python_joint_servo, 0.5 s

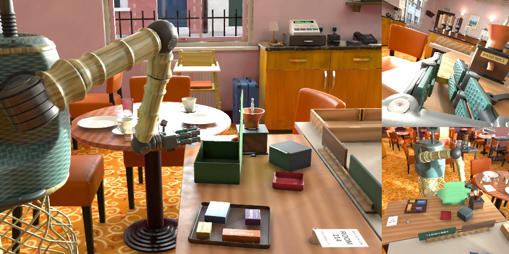R joints 111 -21 31 108 -150 -102 -20, 724 154 837, 100 -6 4, -6 -100 -1, 24. Torso joints 580. Base. Camera 18 -1481 1408, 37 88 -29, 92 -39 -2
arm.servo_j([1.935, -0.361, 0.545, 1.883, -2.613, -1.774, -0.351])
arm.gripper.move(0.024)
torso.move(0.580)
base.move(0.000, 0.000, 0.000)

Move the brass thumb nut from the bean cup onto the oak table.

arm.servo_j([1.937, -0.360, 0.546, 1.884, -2.612, -1.772, -0.353])
arm.gripper.move(0.039)
